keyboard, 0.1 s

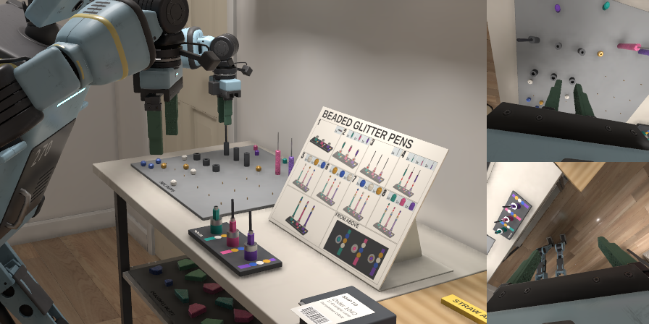R -132 321 1177, 0 100 0, -11 0 -99, 110. L -54 504 2039, 0 100 -1, 48 0 -88, 24. Base. Camera 1454, 0 30 96, 100 0 0

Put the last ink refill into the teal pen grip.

L> w24
